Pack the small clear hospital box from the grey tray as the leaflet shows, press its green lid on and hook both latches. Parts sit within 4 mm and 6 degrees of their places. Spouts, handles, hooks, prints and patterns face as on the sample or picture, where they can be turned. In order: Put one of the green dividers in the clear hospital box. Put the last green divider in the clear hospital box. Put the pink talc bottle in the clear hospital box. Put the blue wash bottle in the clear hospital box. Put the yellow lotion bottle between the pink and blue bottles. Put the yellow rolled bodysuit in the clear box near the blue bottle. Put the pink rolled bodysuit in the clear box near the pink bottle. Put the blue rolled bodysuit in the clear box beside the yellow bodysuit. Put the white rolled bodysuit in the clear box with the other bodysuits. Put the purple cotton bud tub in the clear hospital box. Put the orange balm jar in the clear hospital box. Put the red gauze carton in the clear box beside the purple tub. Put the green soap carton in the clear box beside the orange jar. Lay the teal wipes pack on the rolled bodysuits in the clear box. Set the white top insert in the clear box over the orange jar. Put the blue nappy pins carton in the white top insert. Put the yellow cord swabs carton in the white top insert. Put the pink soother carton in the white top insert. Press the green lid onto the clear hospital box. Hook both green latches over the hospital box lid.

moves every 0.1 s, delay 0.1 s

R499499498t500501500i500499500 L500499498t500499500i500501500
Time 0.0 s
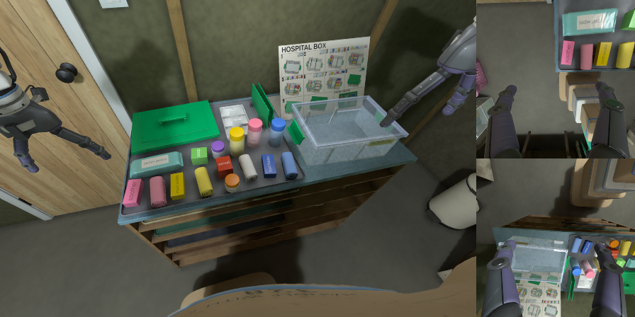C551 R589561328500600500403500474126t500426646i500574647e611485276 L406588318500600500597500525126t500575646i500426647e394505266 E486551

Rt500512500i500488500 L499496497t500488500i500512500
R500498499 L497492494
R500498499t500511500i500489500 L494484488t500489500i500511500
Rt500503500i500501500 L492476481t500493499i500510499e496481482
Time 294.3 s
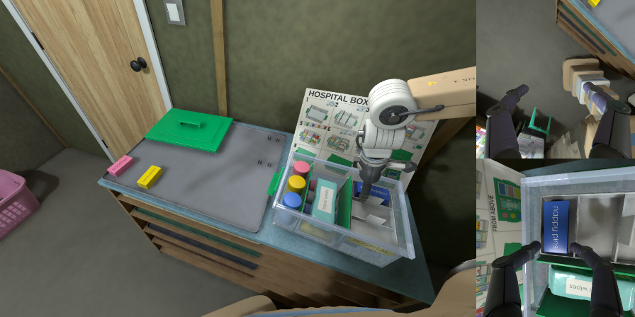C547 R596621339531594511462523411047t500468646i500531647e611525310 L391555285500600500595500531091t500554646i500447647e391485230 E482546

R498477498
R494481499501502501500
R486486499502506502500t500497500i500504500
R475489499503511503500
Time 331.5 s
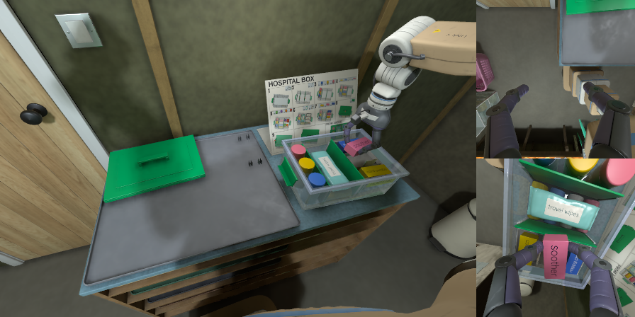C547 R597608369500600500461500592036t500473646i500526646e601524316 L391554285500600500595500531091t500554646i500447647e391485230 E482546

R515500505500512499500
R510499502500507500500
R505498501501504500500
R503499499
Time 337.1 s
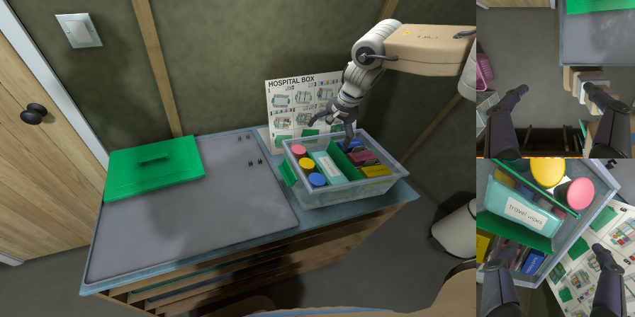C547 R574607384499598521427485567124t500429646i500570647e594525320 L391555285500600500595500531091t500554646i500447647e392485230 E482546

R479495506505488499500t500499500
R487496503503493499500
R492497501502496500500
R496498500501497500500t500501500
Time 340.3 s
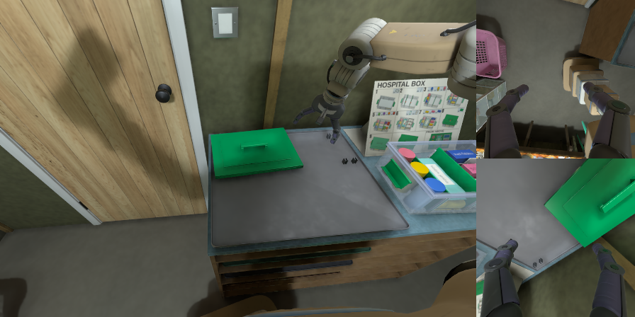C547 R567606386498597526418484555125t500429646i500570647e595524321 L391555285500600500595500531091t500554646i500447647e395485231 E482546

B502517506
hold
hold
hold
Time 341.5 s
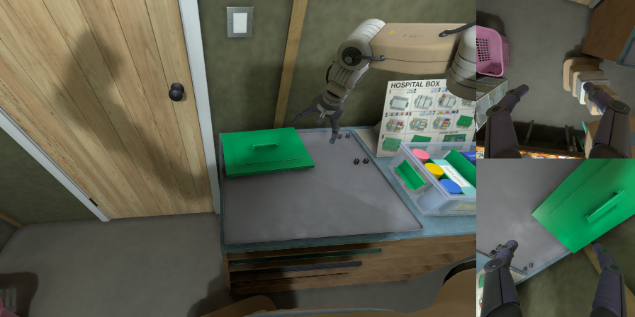C547 R565607387497596527416483552125t500429646i500570647e590525321 L391554285500600500595500531091t500554646i500447647e392485230 E482546

R477510507505488497500
R469513510507483496500
R463517513509479494500
R459519514510478493500
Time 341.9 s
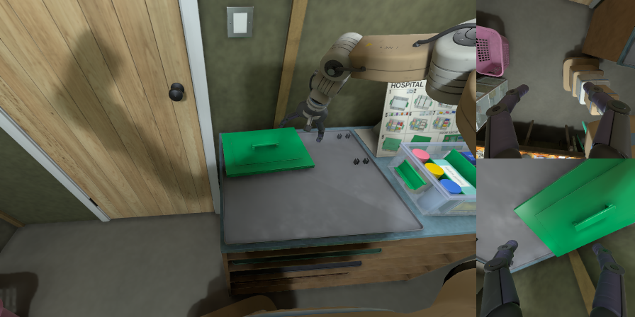C547 R552614392496594535405485528125t500428646i500570647e582528324 L391554285500600500595500531091t500554646i500447647e392485230 E482546

R459518514510478493500
R462517513509479493500
R469514511508483493500
R476510508507487495500e479518502
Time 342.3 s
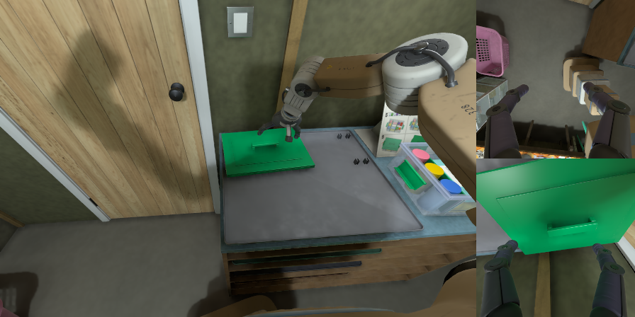C547 R537621398494590543400493500125t500429646i500570647e572533326 L391555285500600500595500531091t500554646i500447647e392485230 E482546

R482507505506490496500e486517501
R489505503504494497500
R493503502502496498500
R496501500501497499500
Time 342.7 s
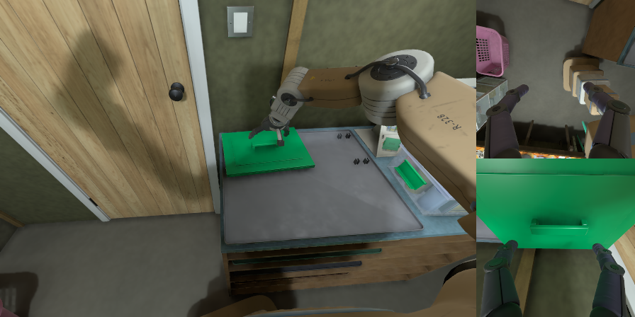C547 R530624401493587549401499487125t500428646i500570647e566539326 L391554285500600500595500531091t500554646i500447647e392484230 E482546

R499499499
R500499499501500500500
hold
hold
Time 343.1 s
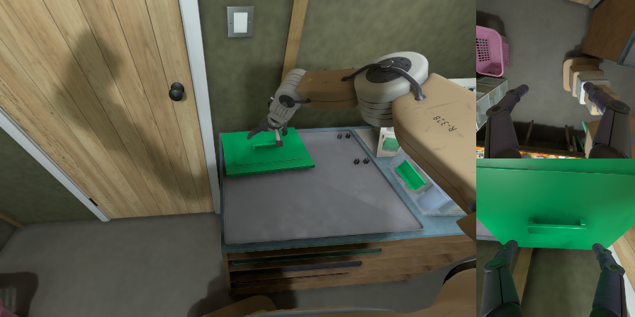C547 R529625401493586550401500485125t500428646i500570647e564540326 L391554285500600500595500531091t500554646i500447647e392484230 E482546

hold
R501502498
R501507498
R501512498
R501516498500500501500
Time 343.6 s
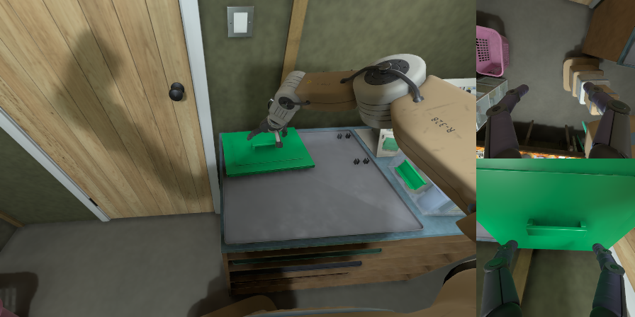C547 R529626401493587550401500485125t500428646i500570647e564541326 L391554285500600500595500531091t500554646i500447647e392484230 E482546

R501516498
R501515498
R501511498
R501507499500500500500
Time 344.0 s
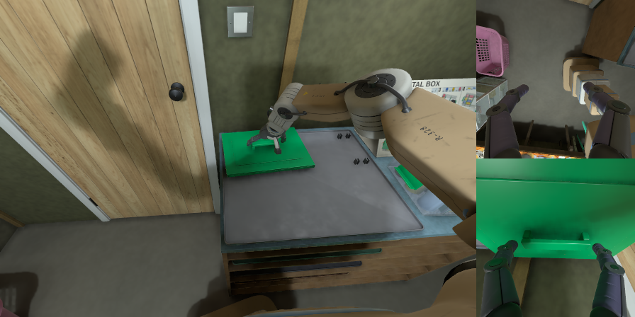C547 R529635401492587549401500485125t500428646i500570647e562547326 L391554285500600500595500531091t500554646i500447647e392484230 E482546

R500504498
R501501498
hold
hold
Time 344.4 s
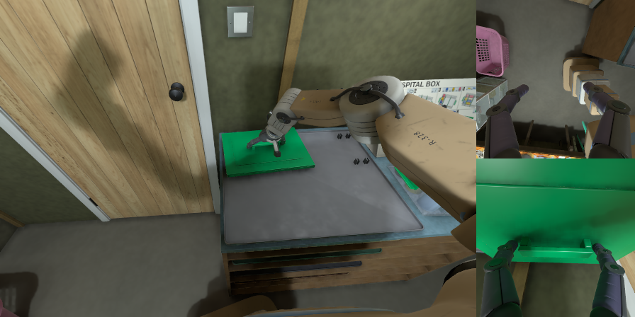C547 R529637401492587549401500485125t500428646i500570647e562549325 L391554285500600500595500531091t500554646i500447647e392484230 E482546

Rt500505500i500496500
hold
Ri500496500
Rt500503500i500496500
Rt500503500i500496500
hold
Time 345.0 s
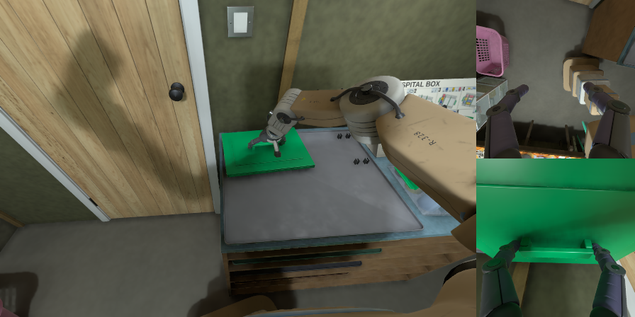C547 R529637401492587549401500485112t500435646i500564647e562549325 L391554285500600500595500531091t500554646i500447647e392485230 E482546

Rt500503500i500501500
hold
hold
Rt500508502i500484502
Rt500519502i500466501
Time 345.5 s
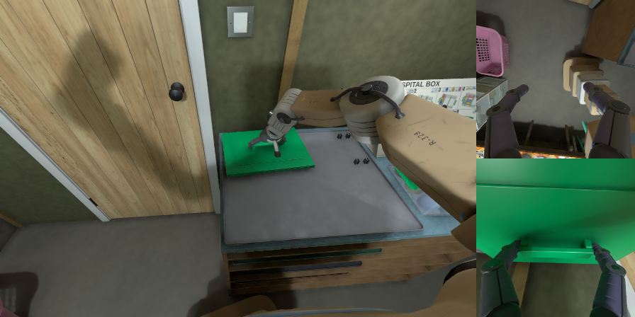C547 R529637401492587549401500485111t500438646i500565647e562549325 L391554285500600500595500531091t500554646i500447647e392484230 E482546

Rt500529501i500453498
Ri500456498
Rt500530500i500455498
hold
Ri500455497
hold
R500498499
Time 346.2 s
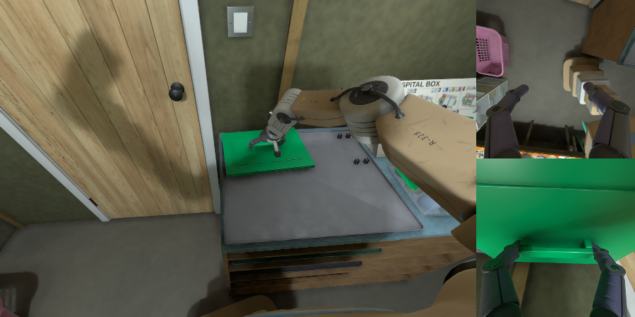C547 R529637401492587549401500485105t500440647i500562647e562549325 L391554285500600500595500531091t500554646i500447647e392485230 E482546

R500493498
R500487496
R499479489
R497473479500499500500
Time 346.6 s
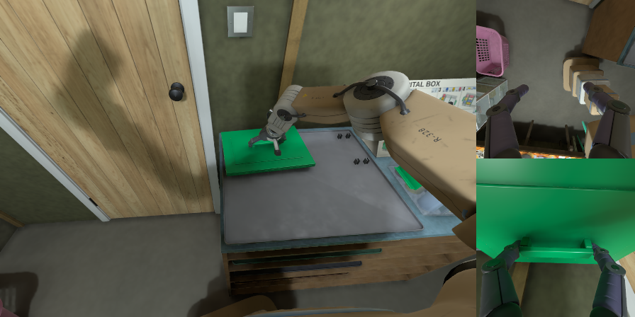C547 R529634400492587549401500485105t500440647i500562647e563547325 L391554285500600500595500531091t500554646i500447647e392484229 E482546

R493467467
R490466457
R488465450500499500500
R488466449
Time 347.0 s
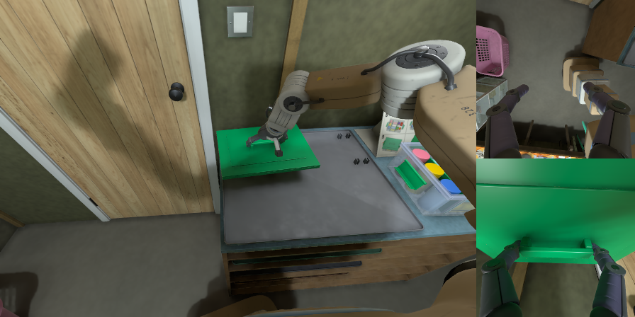C547 R524618382491586550401500484105t500440647i500562647e574532325 L391554285500600500595500531091t500554646i500447647e392484230 E482546

R489469453499499500500
R490472457499498500500
R493478466e495482497
R494482474
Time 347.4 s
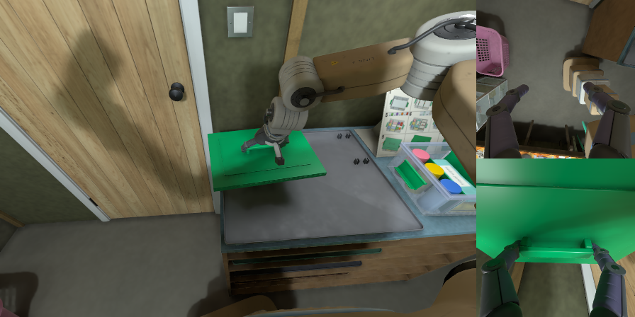C547 R520607364490586550402499482105t500440647i500562647e575524324 L391554285500600500595500531091t500554646i500447647e392485230 E482546

R496488482
R498492488
R499494493
R500496496
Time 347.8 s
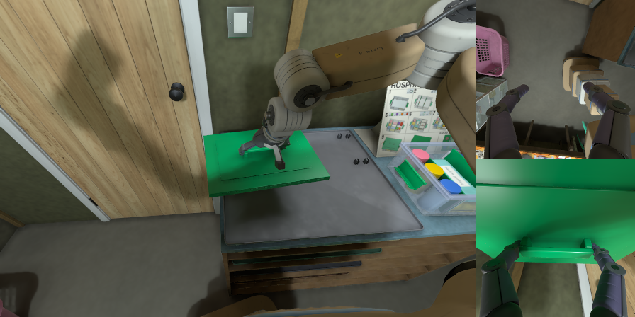C547 R519604359490587549402499482105t500440647i500562647e574521324 L391554285500600500595500531091t500554646i500447647e392485230 E482546

hold
R500498498
hold
hold
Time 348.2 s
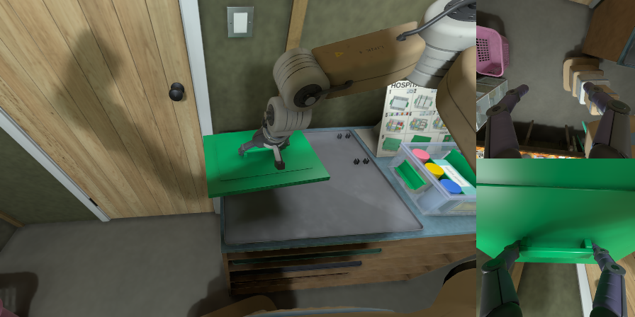C547 R519603358490587549402500482105t500440647i500562647e574521323 L391554285500600500595500531091t500554646i500447647e392485230 E482546

hold
B500497499
B499491498
B498484497
B497477496
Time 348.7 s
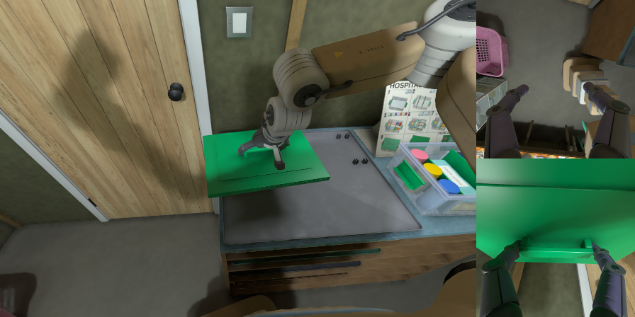C547 R519603358491587549402500482105t500440647i500562647e576521324 L392555285500600500595500531091t500554646i500447647e394484230 E482546

B496471495
B495464493
B494458492
B494453491
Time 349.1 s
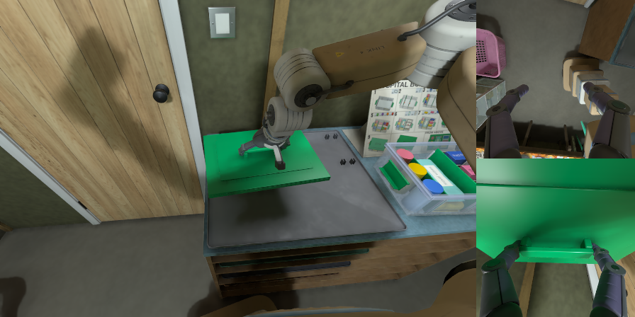C547 R519603358491587549402500482105t500440647i500562647e578521324 L392555285500600500595500531091t500554646i500447647e396484231 E482546

B494450490
B493445489
B492442488
B491437487
